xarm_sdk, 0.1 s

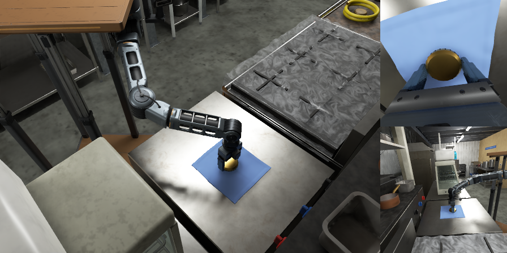R 758 -464 28, 0 0 -100, 73 68 0, 83. Camera 660 -1140 1110, -6 63 -78, 100 4 -4
arm.set_servo_cartesian([757.8, -463.7, 27.8, 179.9, 0.1, 133.0])
arm.set_gripper_position(751)

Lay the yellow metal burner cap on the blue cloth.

arm.set_servo_cartesian([757.9, -462.7, 23.1, 180.0, 0.1, 133.0])
arm.set_gripper_position(633)
